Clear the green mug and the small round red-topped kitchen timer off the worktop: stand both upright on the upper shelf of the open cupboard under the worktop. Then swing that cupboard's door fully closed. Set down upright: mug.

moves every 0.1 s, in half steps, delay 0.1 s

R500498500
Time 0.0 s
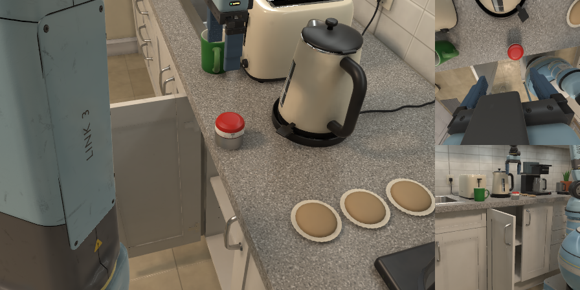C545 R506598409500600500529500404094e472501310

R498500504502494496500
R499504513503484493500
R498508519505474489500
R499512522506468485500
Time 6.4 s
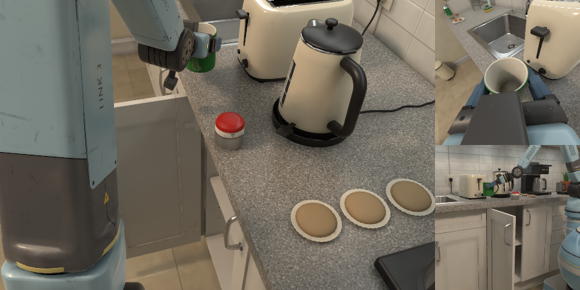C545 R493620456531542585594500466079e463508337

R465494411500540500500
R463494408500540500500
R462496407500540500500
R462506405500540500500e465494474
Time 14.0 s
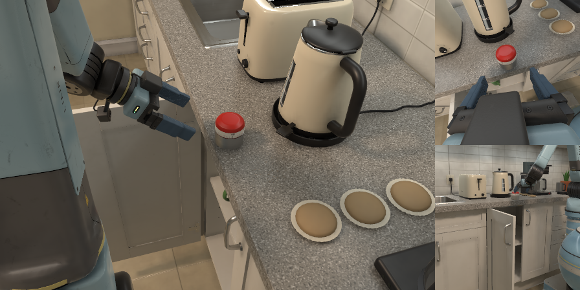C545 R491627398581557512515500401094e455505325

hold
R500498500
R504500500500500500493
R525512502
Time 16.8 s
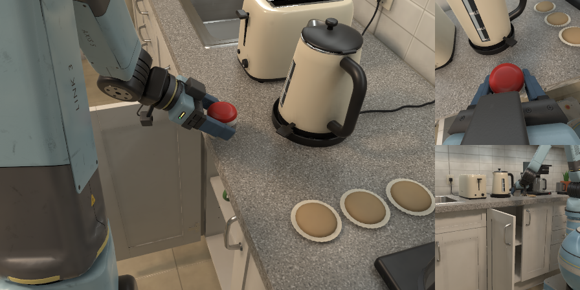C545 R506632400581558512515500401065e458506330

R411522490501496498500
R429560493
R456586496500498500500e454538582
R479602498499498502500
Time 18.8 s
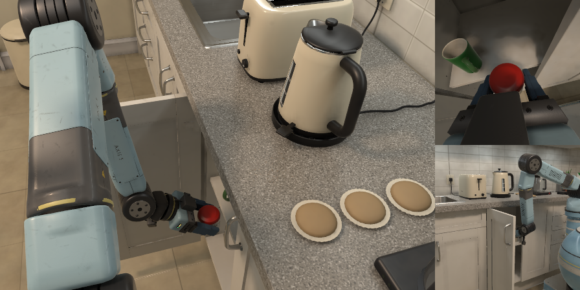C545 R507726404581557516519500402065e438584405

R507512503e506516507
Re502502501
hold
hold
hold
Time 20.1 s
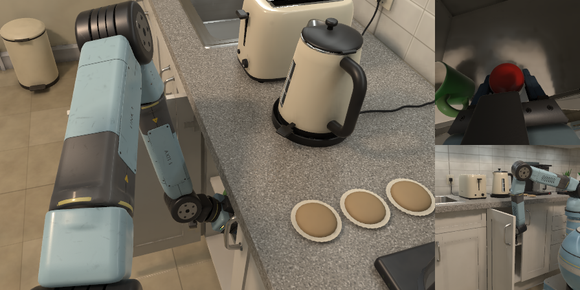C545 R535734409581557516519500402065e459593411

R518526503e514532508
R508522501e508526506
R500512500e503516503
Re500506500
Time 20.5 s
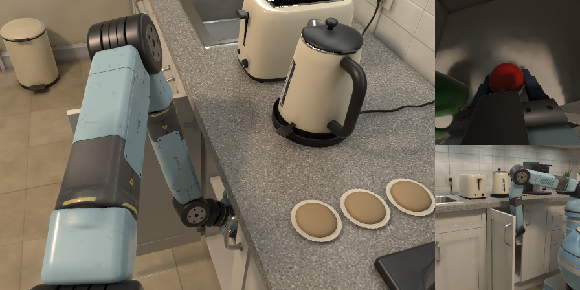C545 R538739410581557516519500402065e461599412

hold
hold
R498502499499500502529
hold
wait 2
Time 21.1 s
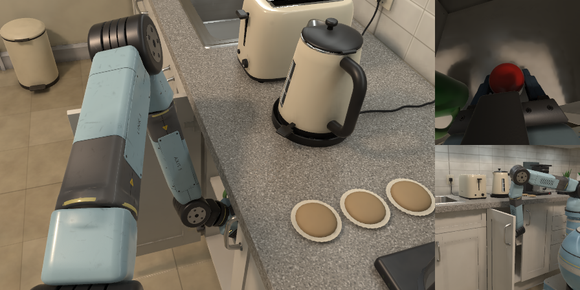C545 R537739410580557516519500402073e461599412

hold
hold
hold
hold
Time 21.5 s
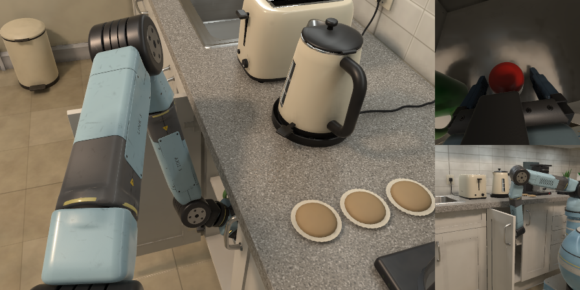C545 R537739410580557516519500402094e461599412

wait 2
R466492494
R431488488
R405484483
R398484480
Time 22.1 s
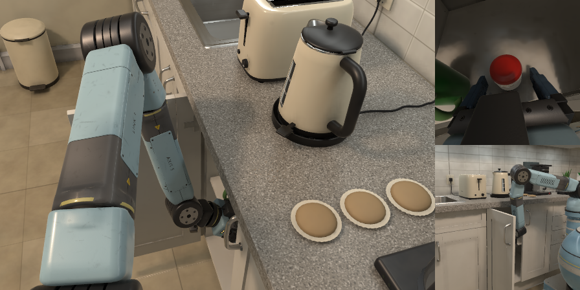C545 R528738408580557516519500402094e452596411

R391480479
R394476483e424472480
R398466484499504502500e430458474
R402454490500506504500
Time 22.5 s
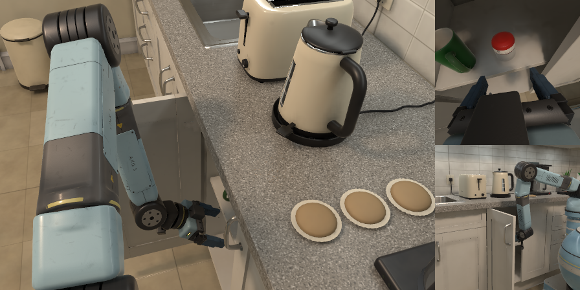C545 R505734404580558516519500402094e437589406

R410440496499506506500
R417428501499508506500
R428416506499510508500
R441408511499512508500
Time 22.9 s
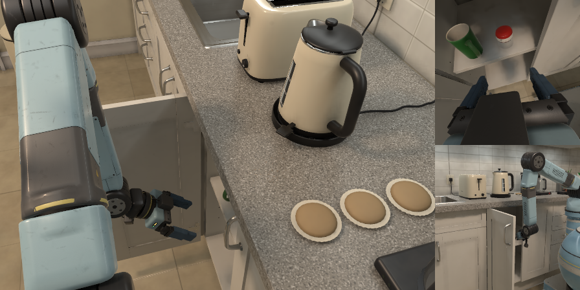C545 R486720403578561511514500401094e432570397

R452404516499514508500
R457402519498514510500
R461400520500514511500
R463398521501514509500
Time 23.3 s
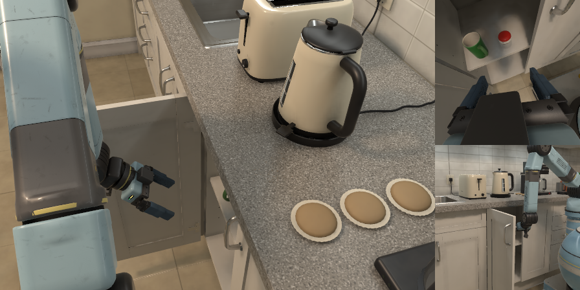C545 R475700406574567503504500400094e440548385

R461398520500514511500e532420435
R462398518500514511500
R461398520501512509500
R461400520501512509500
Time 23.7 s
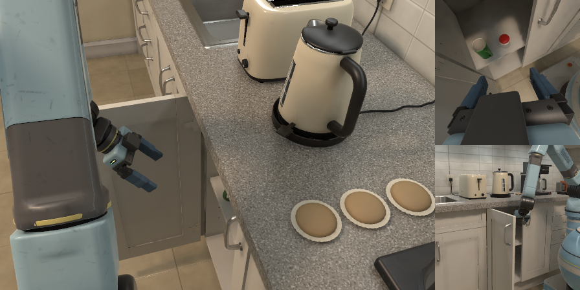C545 R466678411569573496494500400094e447531371

R460400522500514511500
R459404528500514511500
R459412545502516510500
R456424562502516510500e504490486
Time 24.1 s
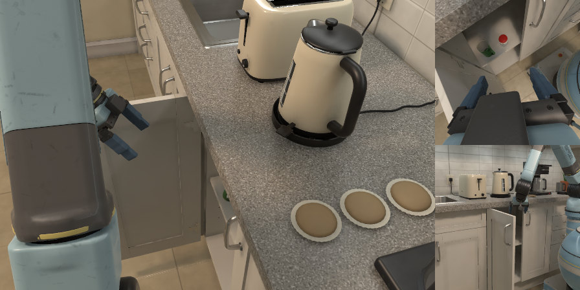C545 R458657416562578490485500401094e452522361

R458442578502516512500
R457458588503514512500
R462478597504514511500
R463490602502514510500
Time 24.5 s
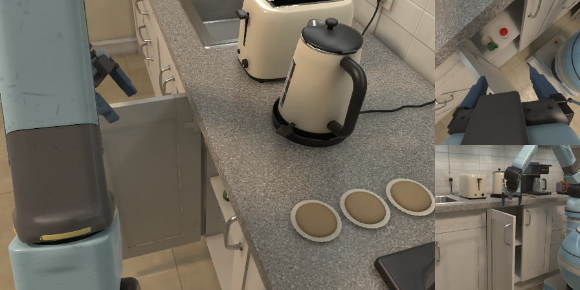C545 R448646434553583485473500404094e453526367

R466500605502512510500e490556563
R469508602505512509500e486560562
R471534588504510506500e486566564
R476562570504508506500e488570562
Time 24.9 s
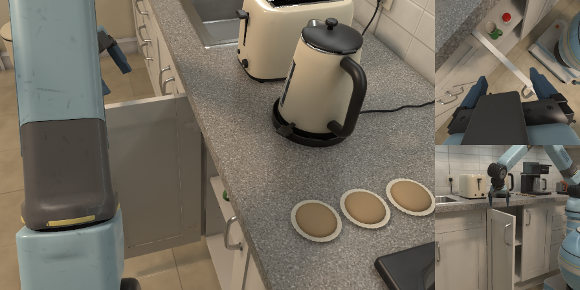C545 R441647456546587482464500407094e451540381

R484580541503504503500e489562550
R495584517e490548537
R498574504e493536527
R501556498e496526520
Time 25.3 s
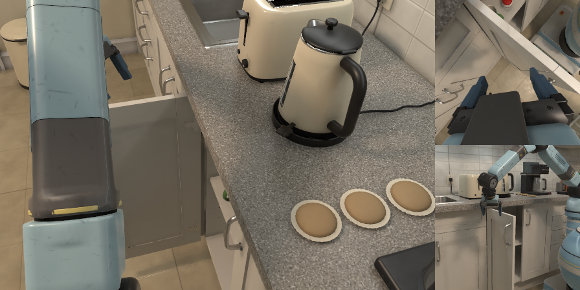C545 R438664463544588481461500408094e448551390

R501530498e498514510
hold
hold
hold
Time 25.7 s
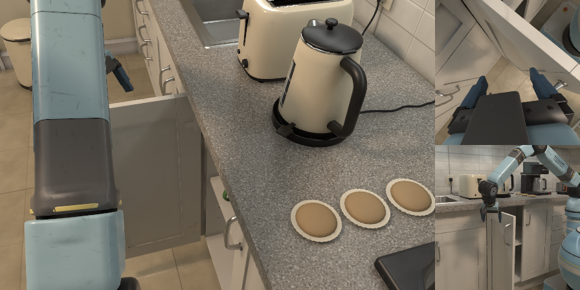C545 R438670463544588482461500408094e448553391

hold
hold
R505498478
R512500457498498499500
R515502445497496497500
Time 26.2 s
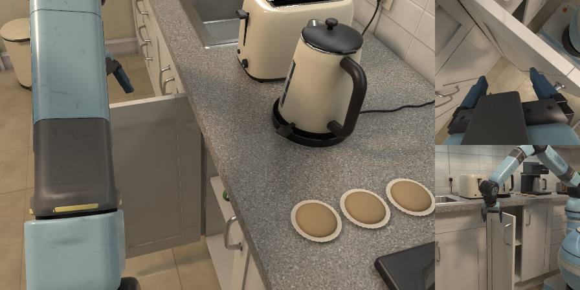C545 R440669459544588482462500408093e449550389

R516508444499494493500
R518508438498492490500e489472476
R523510436495490491500e488474477
R533510434496490489500e492474477
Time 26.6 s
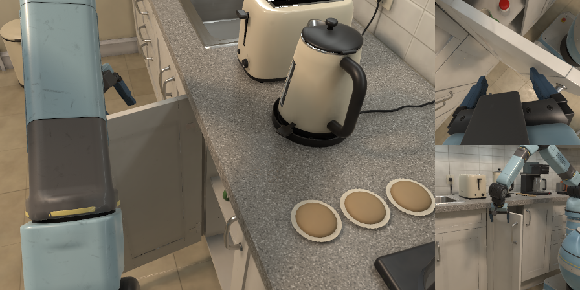C545 R444672446550585483467500405094e448544384

R538512432496490489500e494476478
R543512431497490488500
R549512436497488488500
R554510441497488488500
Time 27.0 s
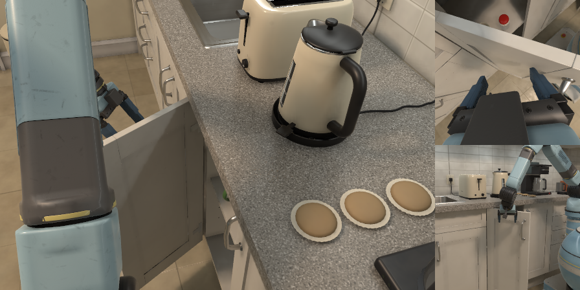C545 R453675432558580485475500403094e447539380

R561512446497490488500
R563512451497490488500
R564510458498490490500e497494492
R566510463498490488500
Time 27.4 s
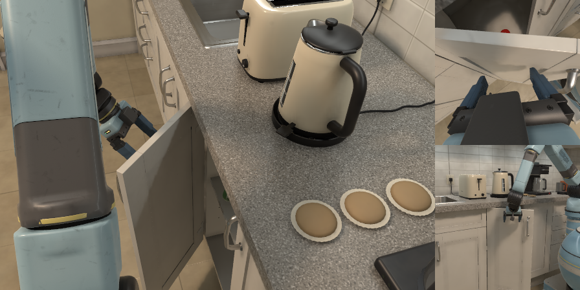C545 R467678421566574489483500401094e447537377

R569512467498488488500
R570512474498490488500
R570510478498490488500
R565510485498490488500
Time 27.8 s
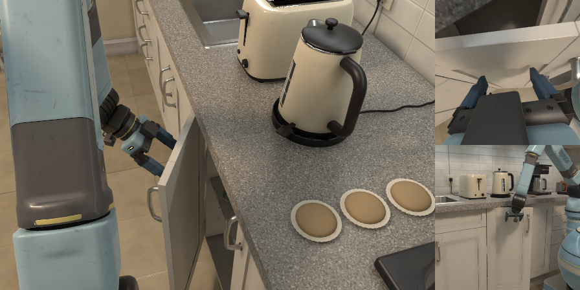C545 R482681415573568493491500400094e448537378

R563510490498490488500
R557510494500490489500
R552510496500490489500e491518516
R545510497500490489500
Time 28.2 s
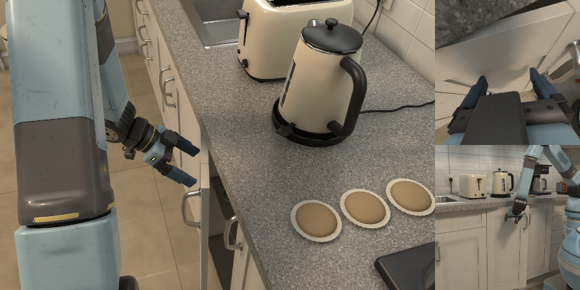C545 R495684414578562499498500400094e448541381

R539508501499490491500
R532506501499494493500
R526504500501496494500
R513500501
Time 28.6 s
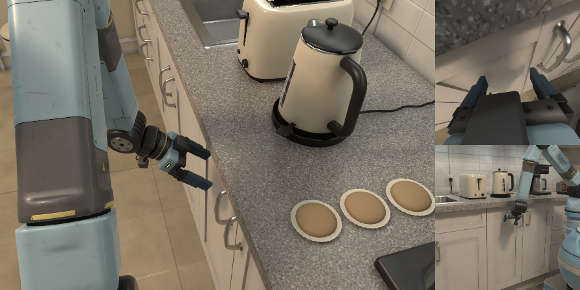C545 R502686414582557503504500400094e447544384

hold
hold
R479490493
R456482485
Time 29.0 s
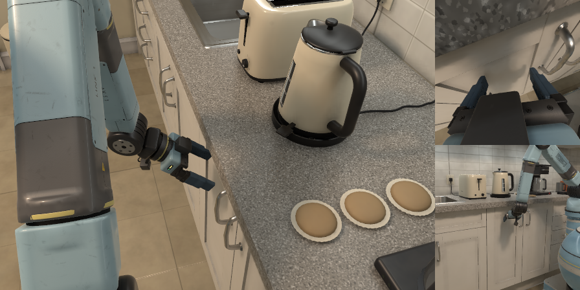C545 R501685413582557504504500400094e447544384

R436478481
R431478479
R433478480e467482475
R443478482e471484477
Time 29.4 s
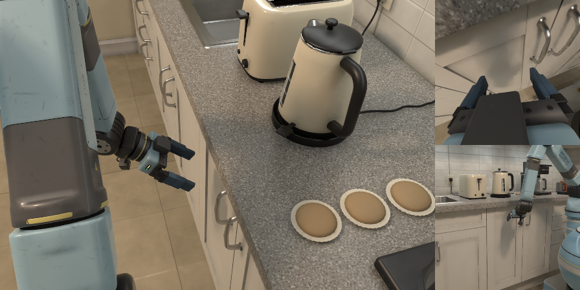C545 R487681409582557504504500400094e440539378

R452482486e477488482
R462486488
R477492492
hold
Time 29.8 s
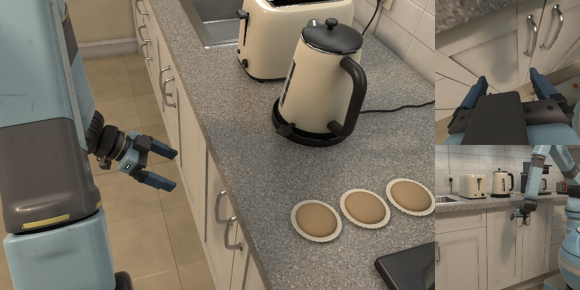C545 R479678406582557504504500400094e437537375

hold
hold
hold
hold
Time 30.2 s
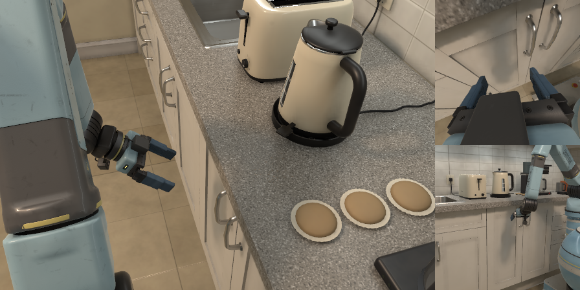C545 R479678406582557503504500400094e437537375

hold
hold
hold
hold
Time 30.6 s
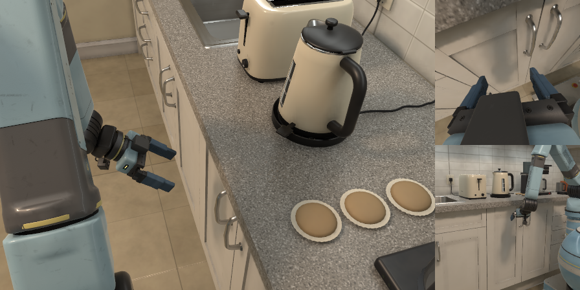C545 R479678406582557503504500400094e437537375

done
